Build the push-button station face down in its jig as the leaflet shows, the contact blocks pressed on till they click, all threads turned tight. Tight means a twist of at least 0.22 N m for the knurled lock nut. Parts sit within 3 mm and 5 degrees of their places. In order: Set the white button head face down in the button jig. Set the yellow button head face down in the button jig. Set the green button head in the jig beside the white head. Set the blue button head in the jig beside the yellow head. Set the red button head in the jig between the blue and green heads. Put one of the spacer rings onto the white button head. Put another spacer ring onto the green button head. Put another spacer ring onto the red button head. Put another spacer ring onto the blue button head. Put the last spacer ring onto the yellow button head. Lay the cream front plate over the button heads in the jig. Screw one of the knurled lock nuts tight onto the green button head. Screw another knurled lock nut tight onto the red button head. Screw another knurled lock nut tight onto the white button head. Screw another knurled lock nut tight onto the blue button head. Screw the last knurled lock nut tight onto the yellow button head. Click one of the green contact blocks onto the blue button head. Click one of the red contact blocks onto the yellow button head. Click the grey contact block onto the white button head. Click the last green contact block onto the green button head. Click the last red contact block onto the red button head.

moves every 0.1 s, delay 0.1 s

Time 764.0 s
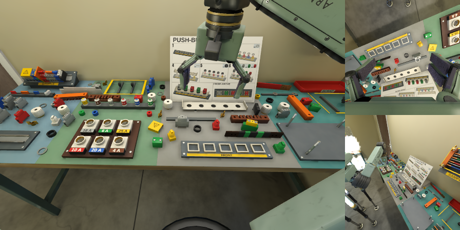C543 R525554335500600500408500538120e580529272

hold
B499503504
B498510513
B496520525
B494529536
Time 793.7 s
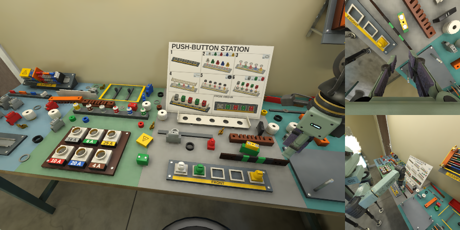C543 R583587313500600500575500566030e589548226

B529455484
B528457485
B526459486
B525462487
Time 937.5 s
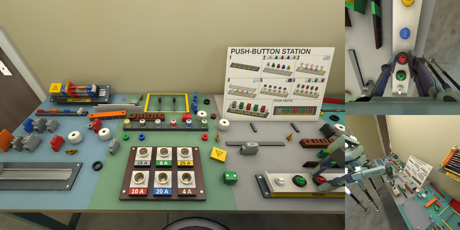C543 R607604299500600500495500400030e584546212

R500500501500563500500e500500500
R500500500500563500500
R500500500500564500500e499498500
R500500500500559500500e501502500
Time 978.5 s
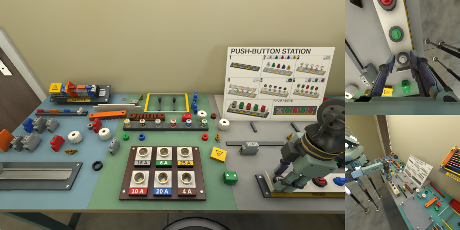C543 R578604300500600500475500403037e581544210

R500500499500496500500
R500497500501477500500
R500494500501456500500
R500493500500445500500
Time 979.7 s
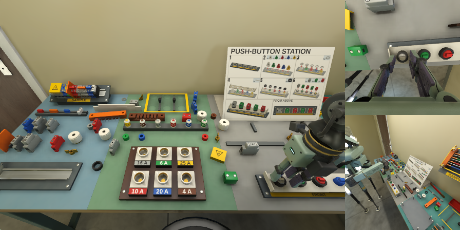C543 R578601300500600500600500501035e586555211

R500501500501441500500e500502499
R500503500500441500500e501503500
R500506500500441500500e500500500
R500507500500443500500e501503500
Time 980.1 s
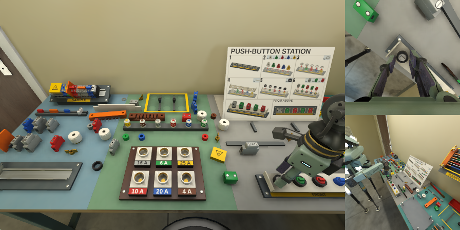C543 R578602300500600500574500567035e586556211

R500507500500445500500e503510500
R500504500500461500500
R500502500500480500488
R500500500500496500500
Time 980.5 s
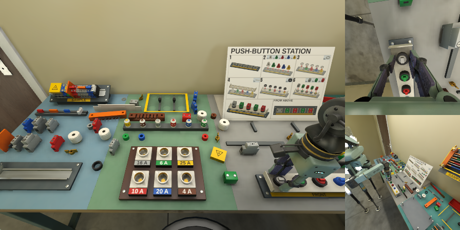C543 R578604300500600500509500600035e587559211

R499500500500507500500
R500500500500527500500
R500500500500546500500
R500500500500557500500
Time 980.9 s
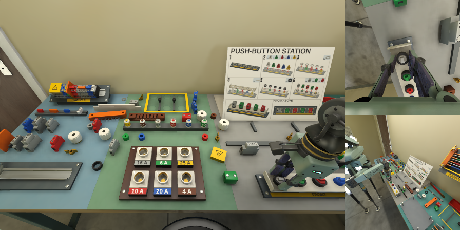C543 R578604300500600500531500595030e587558211

R500500500500558500490
R500500501500559500500
R500500501500558500500
R500500501500558500500e496490500
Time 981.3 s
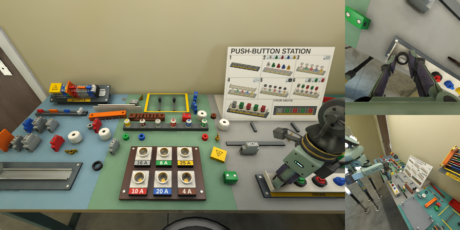C543 R578604300500600500590500543030e583549209

R500500501500559500500e499497500
R500500501500557500500e501502500
R500500501500557500500e499498500
R500500501500558500500e501502500
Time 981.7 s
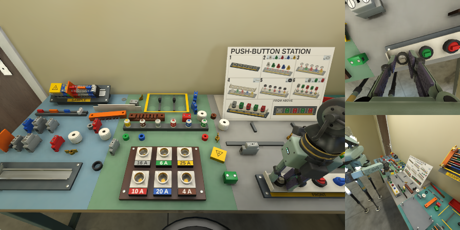C543 R578604300500600500593500463030e582545209

R500500501500558500500e502504499
R500500501500559500500e502504500
R500500501500558500500e501502500
R500500501500558500500e500499500
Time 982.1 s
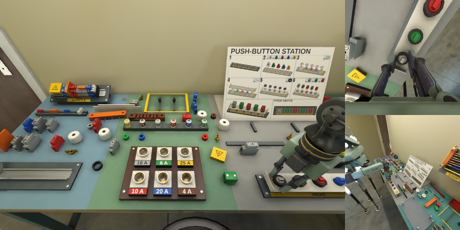C543 R578605300500600500536500407030e582546210

R500500500500555500500e499498499
R500500500500535500500
hold
hold
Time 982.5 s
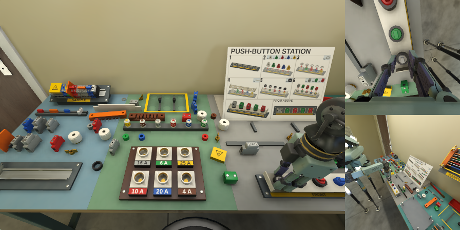C543 R578605300501600500475500403030e582545210

hold
R500500500501500501510
R500500500501500501505
R500500500500500500500
hold
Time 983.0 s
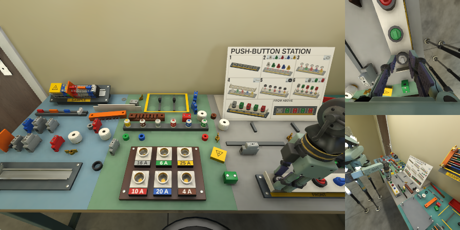C543 R578605300500600501475500403035e582545209

R500498500500488500500
R500496500500467500500e507517501
R500494500500451500500
R500493501500445500500
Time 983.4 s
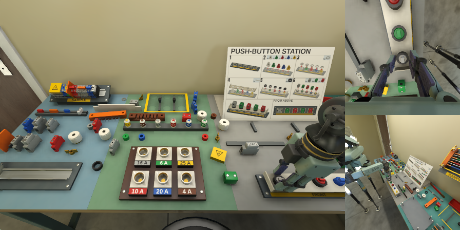C543 R578604300500600500495500400035e583548210

R500494500500443500500
R500497500500444500500e504509502
R500500500500444500500e502504501
R500500500500445500500e499496499
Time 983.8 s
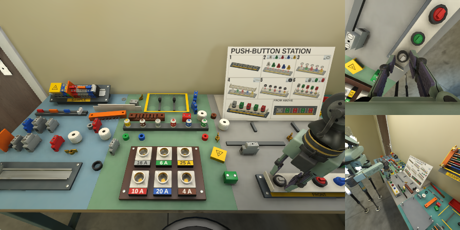C543 R578601300500600500560500420035e586555211

R500500500500444500500e500500499
R500500500500444500500e501502501
R500500500501443500500e500502500
R500500500501443500500e499499499
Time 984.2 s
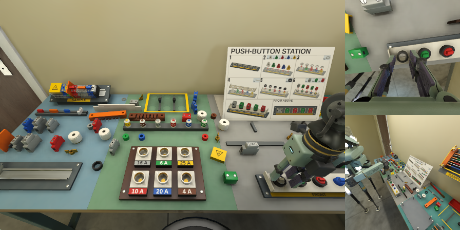C543 R578602300500600500600500495035e586555211

R500500499500444500500e499498499
R500500500500444500500e500499500
R500502500500444500500e500500500
R500504500500443500500e502506501
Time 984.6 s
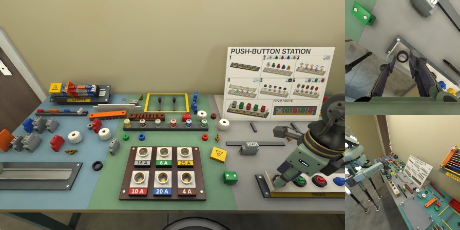C543 R578602300500600500573500568035e586555211

R500507500500443500500e501504499
R500507500500443500500e502507500
R500506500500454500500e503510501
R500503500500472500500
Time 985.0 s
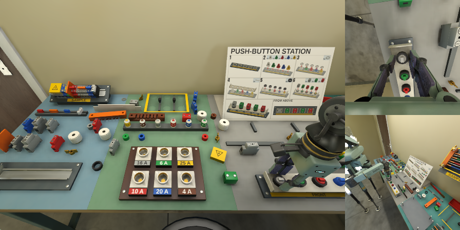C543 R578604300500600500503500600035e586557211

R500501500500490500488
R500500500500501500500
R500500500500516500500
R500500500500536500500
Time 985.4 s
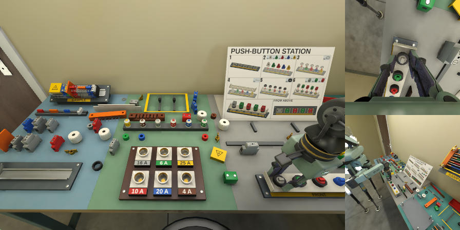C543 R578605300500600500479500598031e587559211

R500500500500550500500
R500500500500555500500
R500500500500556500490
R500500500500555500500
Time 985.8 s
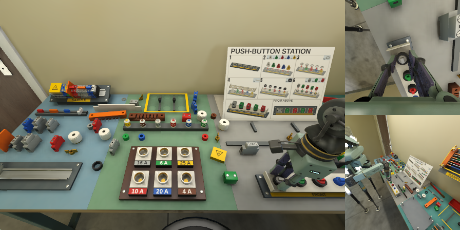C543 R578605300500600500539500592030e585553210

R500500500500555500500e492481499
R500499500499556500500e497491500
R500499500499555500500e500498501
R500500500500557500500e500500501
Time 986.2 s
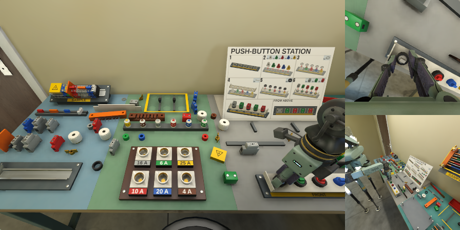C543 R578605300500600500592500538030e582546209

R500500500500556500500e500500500
R500500500500556501500e500501499
R500499501500557501500e500499501
R500499500500558500500e500500501
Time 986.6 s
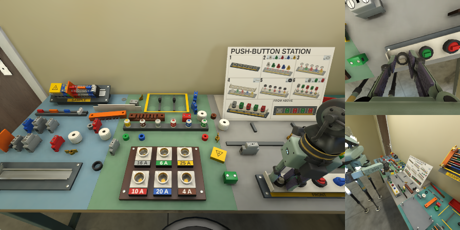C543 R578605300500600500593500463030e582546209

R499500500499557500500e501500502
R500500500500558500500e500500500
R500500500500546501500
R500500500500526500500
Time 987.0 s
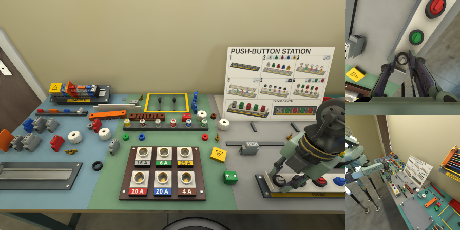C543 R578605300500600500540500408031e582546210

hold
hold
R500499500500501500510
R500499500500501500505
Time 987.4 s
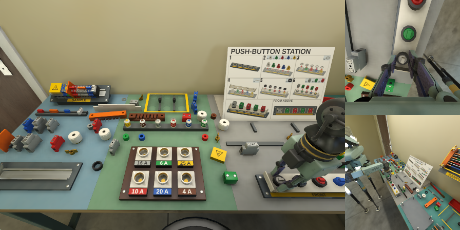C543 R578605300500600500519500402030e582545210

R500500500
hold
R500499500
R500494500
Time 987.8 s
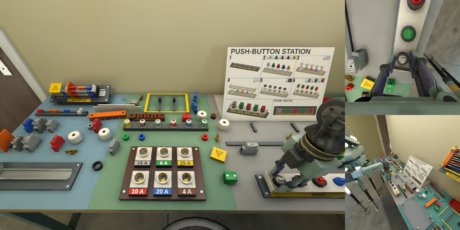C543 R578605300500600500518500402035e582544210

R499487500
R498476502
R493468505500499500508e499492506
R480468513500498500500e509501518
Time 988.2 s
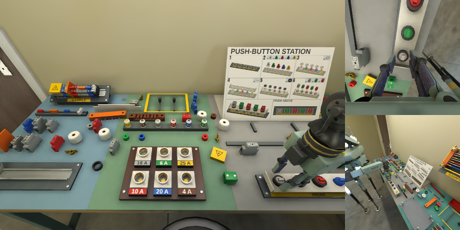C543 R578600300500600500518500402035e581542210

R465474521500496500500e512498529
R454484529500494500500e514495541
R448492531499494500500e515498550
R445498533500493501500e512496554
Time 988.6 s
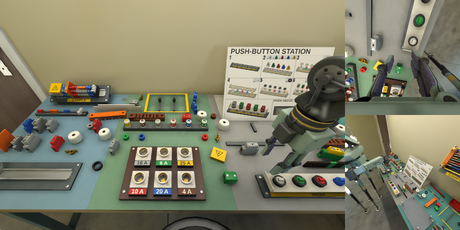C543 R566589308501600500523500403043e584540220

R445500532500493501500e509498558
R443500529500493500500e507499560
R443500525500494500500e504505563
R441500522501494501500e498503563
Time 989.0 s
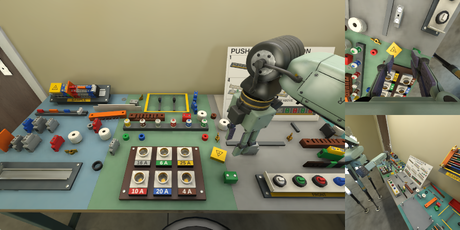C543 R544588321501600500532499405043e589539244

R440500518501493501500e492499559
R439500513500493501500e488503562
R438500509500493500500e482499559
R437500504500493501500e478503560
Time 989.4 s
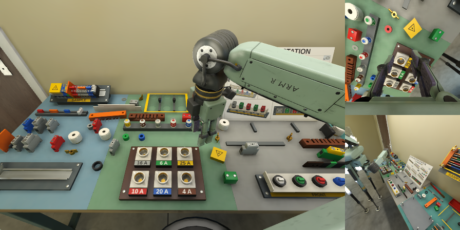C543 R519588329501600500541500409043e586539270

R437500500500493501500e473500557
R438500496500493501500e469500554
R439501492501493500500e464502552
R438500488501493500500e459499548
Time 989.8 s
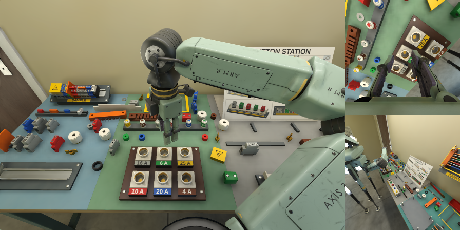C543 R493588330500600500550500413043e575539294

R439500486500494501500e455504548
R440500484499494501500e451501543
R440501484500494501500e448495535
R441503484500494501500e445495530
